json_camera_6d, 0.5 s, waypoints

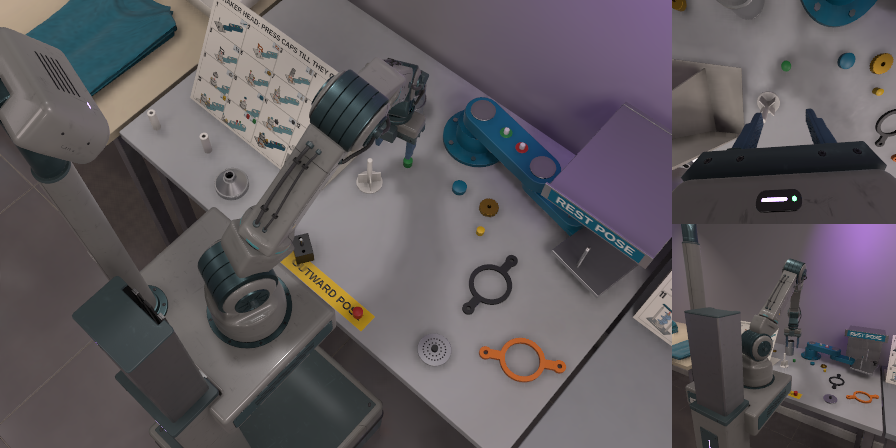R 125 -167 1667, 2 47 88, 86 44 -25, 61. Base. Camera 1555, -3 -46 -89
{"arm": {"position": [0.125, -0.167, 1.667], "rotation": [0.506, -0.768, 0.392, 0.862, 0.438, -0.254], "gripper": 0.061}, "base": [0.000, 0.000, 0.000]}

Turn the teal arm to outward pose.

{"arm": {"position": [0.263, -0.182, 1.648], "rotation": [-0.045, -0.885, 0.464, 0.999, -0.053, -0.004], "gripper": 0.110}, "base": [0.000, 0.000, 0.000]}
